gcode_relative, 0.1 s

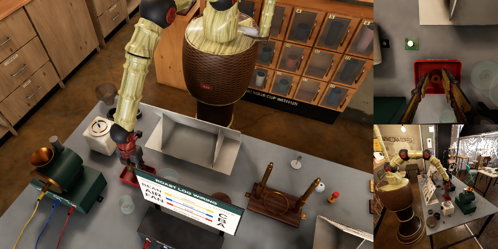R 689 -140 39, -1 0 -100, -4 100 0, 36. Camera 1122 297 1062, -57 -25 -78, -38 92 -2

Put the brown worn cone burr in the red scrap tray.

G91 G1 X0.0 Y0.0 Z-2.0 A0.0 B0.0 C0.0 S29.0
